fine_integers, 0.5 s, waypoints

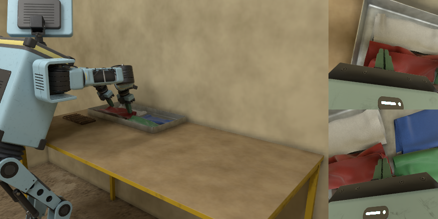R 643 -60 848, 33 0 -95, 1 -100 0, 1. L 659 137 851, 51 1 -86, 1 -100 0, 2. Base. Camera -655 -1472 1366, 73 63 -26, 66 -76 1
64331,-5984,84753,30950,105,5180,148,65936,13746,85055,-30260,-153,-8316,210,0,0,0

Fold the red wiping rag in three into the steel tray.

66200,-5906,83686,30923,95,5485,0,67769,13879,83950,-30200,-150,-8500,0,11,17,0
